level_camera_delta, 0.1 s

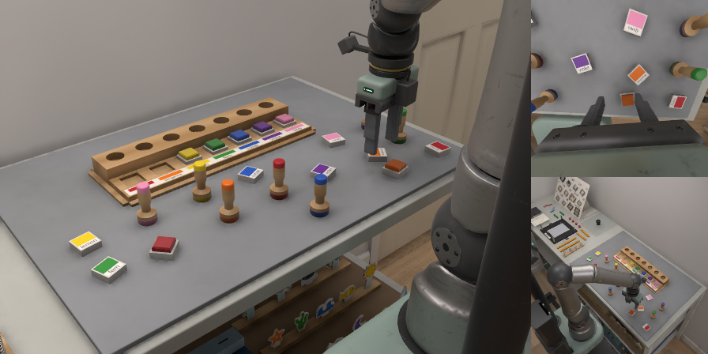R 190 438 854, -1 100 0, 67 0 74, 54. Camera 1371, -1 51 86, 100 1 0

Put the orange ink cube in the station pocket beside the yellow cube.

R526508499499498500500
